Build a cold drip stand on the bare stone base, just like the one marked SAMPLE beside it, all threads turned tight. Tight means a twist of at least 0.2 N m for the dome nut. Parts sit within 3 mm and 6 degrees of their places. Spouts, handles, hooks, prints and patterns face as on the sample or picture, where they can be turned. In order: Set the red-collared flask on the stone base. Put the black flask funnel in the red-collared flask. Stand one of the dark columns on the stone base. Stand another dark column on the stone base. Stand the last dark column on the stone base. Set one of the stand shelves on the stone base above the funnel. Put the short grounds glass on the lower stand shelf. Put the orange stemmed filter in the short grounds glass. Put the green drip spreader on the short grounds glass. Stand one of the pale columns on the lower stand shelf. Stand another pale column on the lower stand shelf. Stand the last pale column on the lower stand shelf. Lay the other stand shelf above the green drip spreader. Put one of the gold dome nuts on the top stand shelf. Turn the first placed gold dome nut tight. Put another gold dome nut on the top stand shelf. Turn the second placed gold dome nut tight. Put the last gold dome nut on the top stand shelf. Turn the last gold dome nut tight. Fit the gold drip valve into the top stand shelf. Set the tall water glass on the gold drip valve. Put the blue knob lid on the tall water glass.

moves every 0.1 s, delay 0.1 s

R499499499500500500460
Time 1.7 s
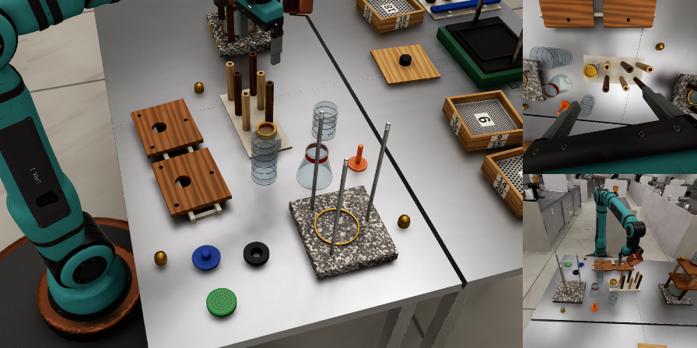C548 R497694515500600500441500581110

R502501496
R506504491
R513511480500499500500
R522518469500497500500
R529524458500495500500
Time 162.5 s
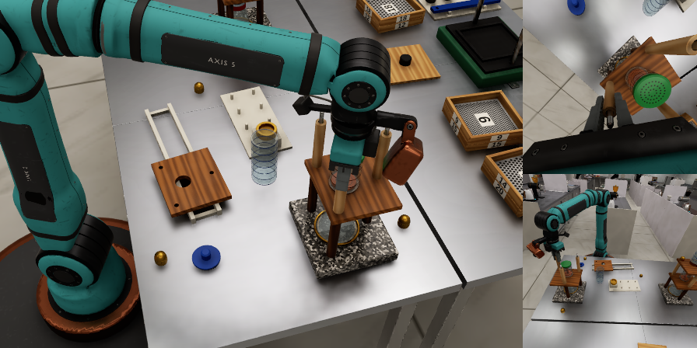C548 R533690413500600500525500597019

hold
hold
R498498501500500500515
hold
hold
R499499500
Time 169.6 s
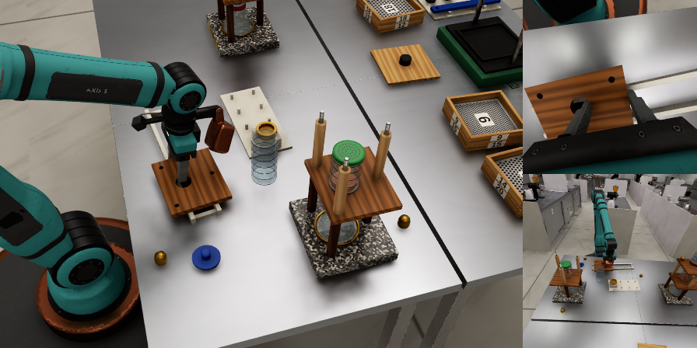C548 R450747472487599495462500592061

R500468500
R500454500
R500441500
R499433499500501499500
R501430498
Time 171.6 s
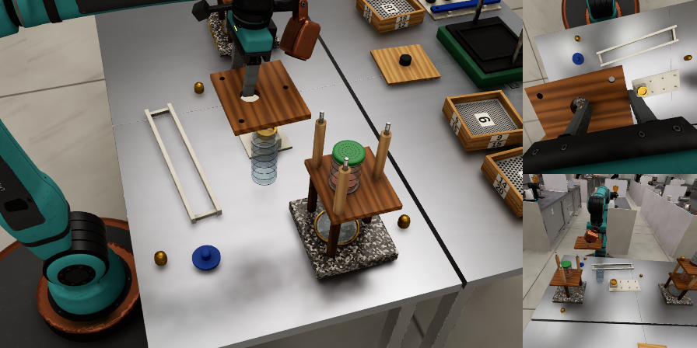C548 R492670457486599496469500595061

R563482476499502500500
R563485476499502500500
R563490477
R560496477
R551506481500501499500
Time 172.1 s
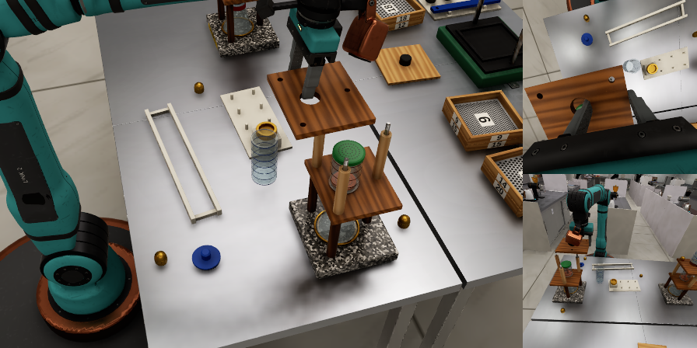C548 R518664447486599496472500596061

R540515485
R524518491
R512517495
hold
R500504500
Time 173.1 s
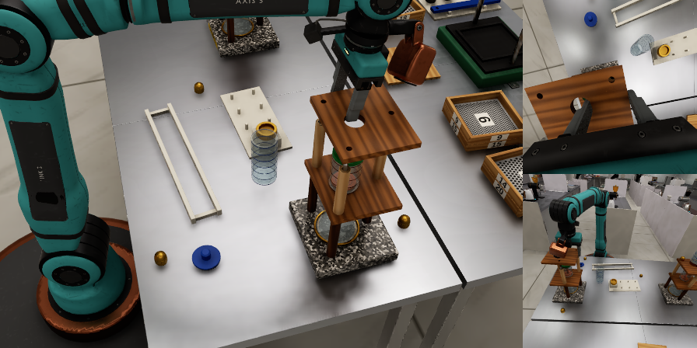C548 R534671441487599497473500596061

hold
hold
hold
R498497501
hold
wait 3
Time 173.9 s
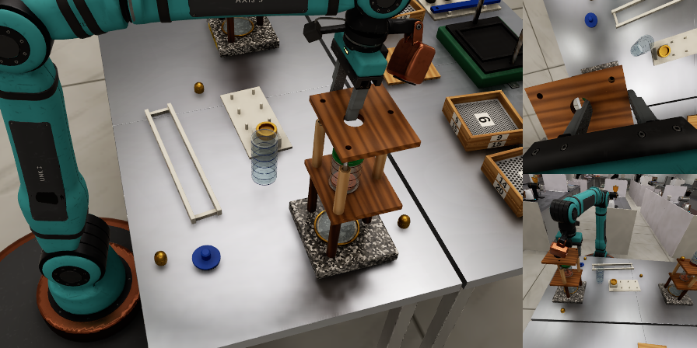C548 R534670441486599496473500596061

R499500500
R499501500
R499503500500501499500
R499504500
R498505500
R498505500
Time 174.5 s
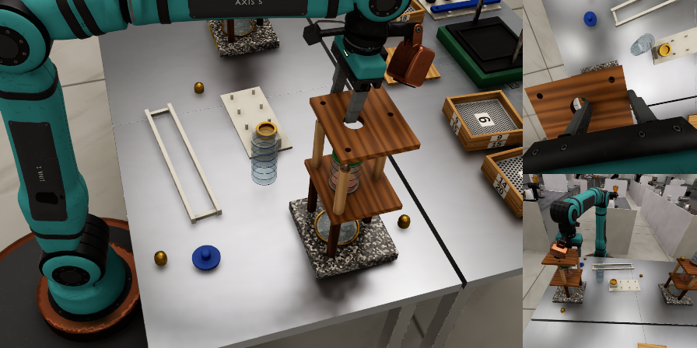C548 R534672441487599496474500596061

R498505500
R499505501
R499505501
R499505500
R499505500
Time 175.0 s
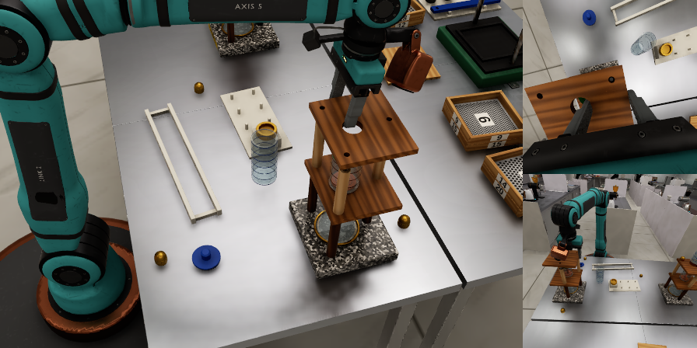C548 R534675441487599496474500596061

R498505500
R498505500
R498505500
R499505500
R499505500
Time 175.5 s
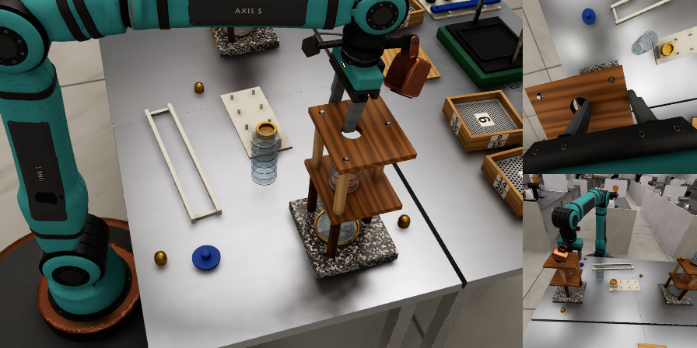C548 R534678441487599496474500596061

R499505500
R499504500
R499503500
hold
hold
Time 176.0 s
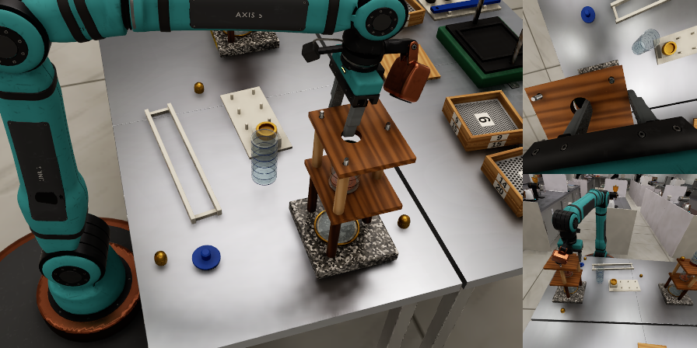C548 R534680441487599497474500596061

hold
R498500500500500500513
hold
hold
hold
R499495501
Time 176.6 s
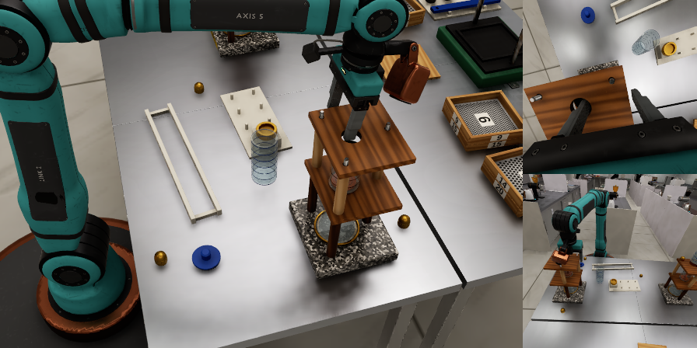C548 R534680441486599497474500596074

R499489501
R499480501
R498472500
R498470500
R498474500
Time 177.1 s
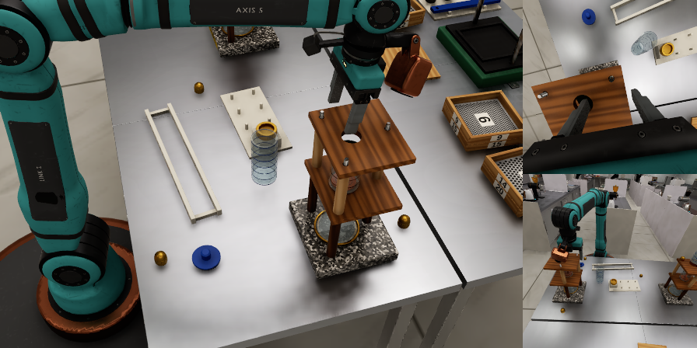C548 R534676441487599497474500596074

R499482500
R499490500
hold
hold
hold
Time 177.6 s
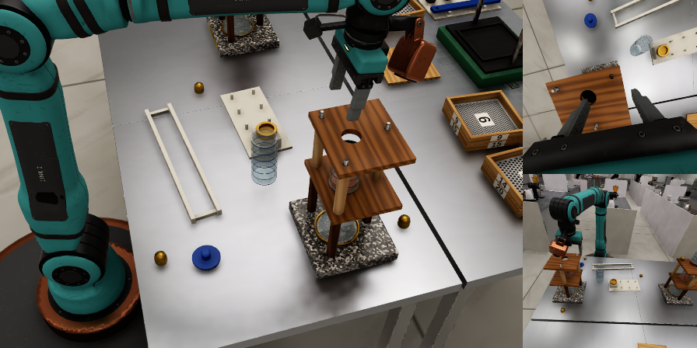C548 R534669441487599497474500596074

hold
B502506500
B505515500
R498498502 B509527500
B513537500
B516547500
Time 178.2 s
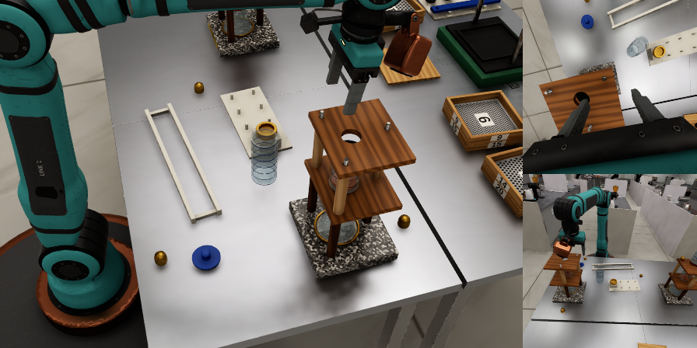C548 R532669447486599497474500596074

B519555501
B521561501
B522564501
B522565500
B522565500
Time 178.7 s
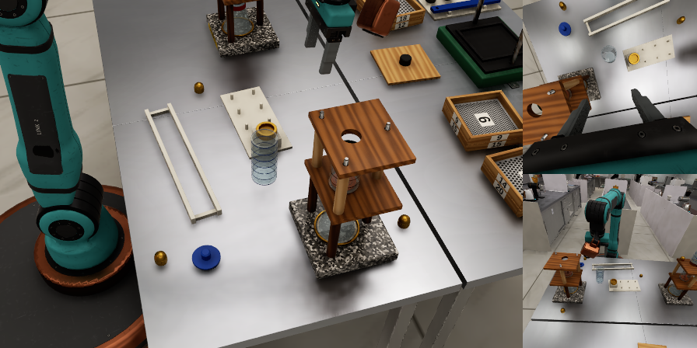C548 R523669476487599497474500596074

B521563500
B520559501
B518552501
B515544500
B512535500
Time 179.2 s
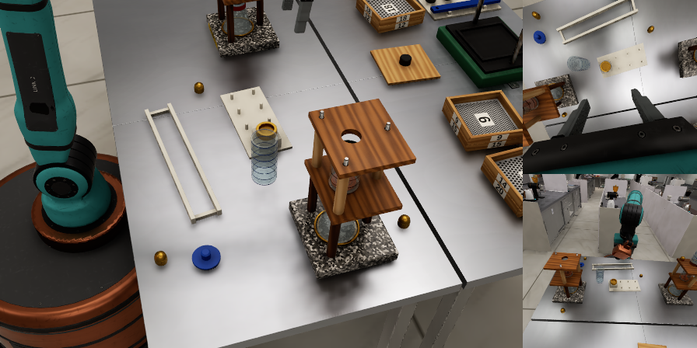C548 R514669508487599496473500596074

B508524500
B504512500
hold
hold
hold
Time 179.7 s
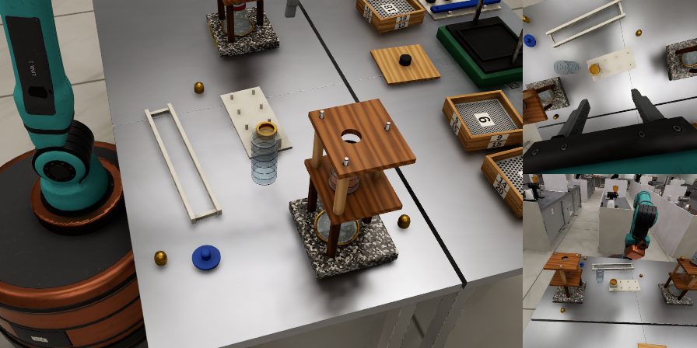C548 R510669519487599496473500596074

hold
hold
hold
R494504503500499500470
R488511506500497500500
R480522510500492499500
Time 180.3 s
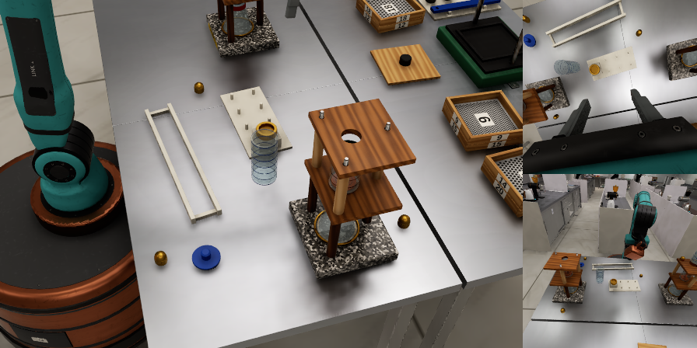C548 R510669518486599497473500596062

R475529513500486498500
R473532514501480498500
R474530513501477498500
R476528513501475498500
R477527512501475498500
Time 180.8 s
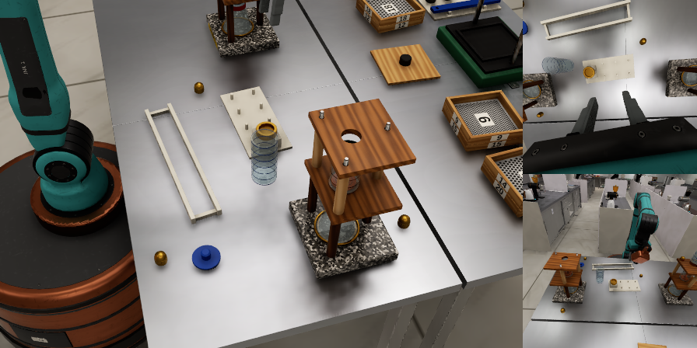C548 R501680523489599495455500589044

R477527512501475498500
R477527512502475499500
R477527512502475499500
R478527513502474499500
R477527512502474499500
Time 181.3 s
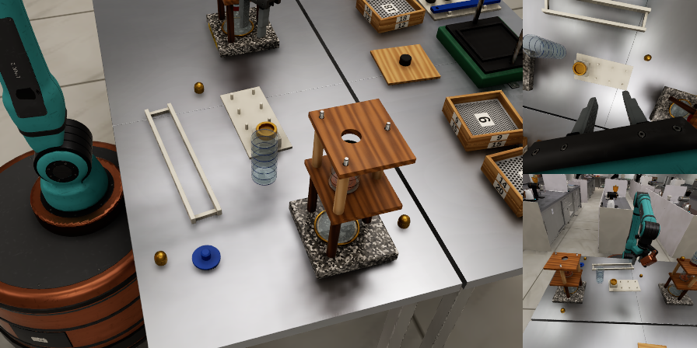C548 R493691528493600493429500570044

R477527512502475499500
R477527512502475499500
R477527513502475499500
R477527513502475499500
R477527513502475499500
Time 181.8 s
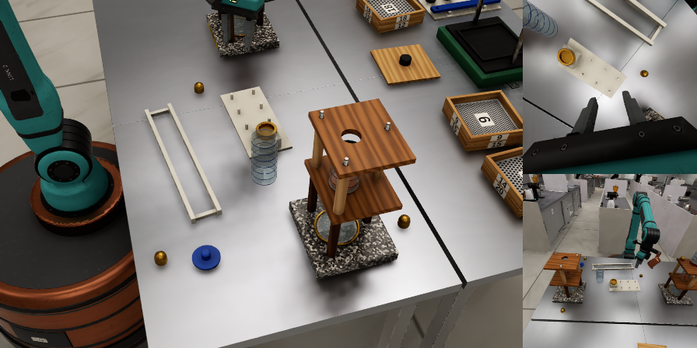C548 R484704533497600494407500536044

R477527512502475499500
R477527512502474500500
R477527512503474500500
R477527513503475500500
R477527513503475500500
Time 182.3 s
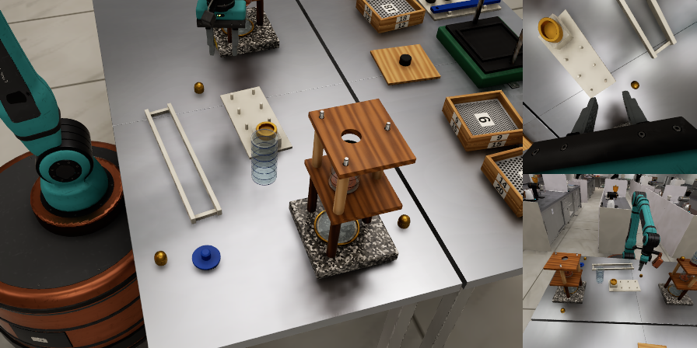C548 R474715539500600496400500500044

R476527513502475500500
R477528513502475501500
R476528513502475501500
R475529513502478501500
R475529513502482500500
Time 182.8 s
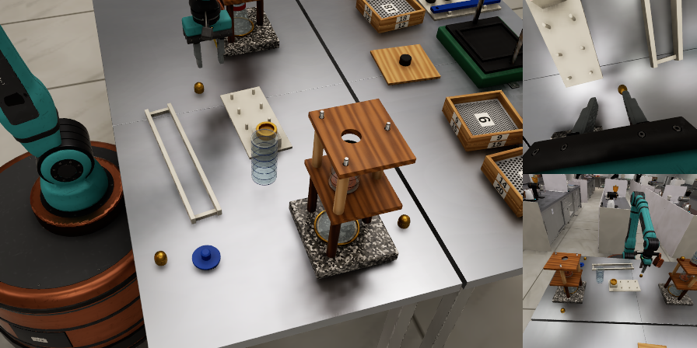C548 R465727544500600499406500465044

R478525511501489500500
R483519508501494500500
R490511505
R495505502
hold
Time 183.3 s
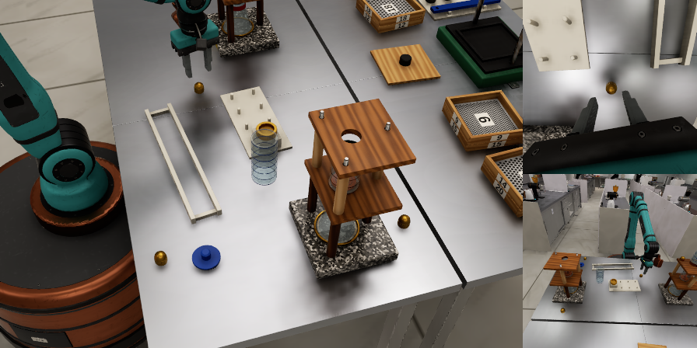C548 R458736548500600500413500450044

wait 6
R500499499
hold
hold
R500499500
hold
hold
R499504499
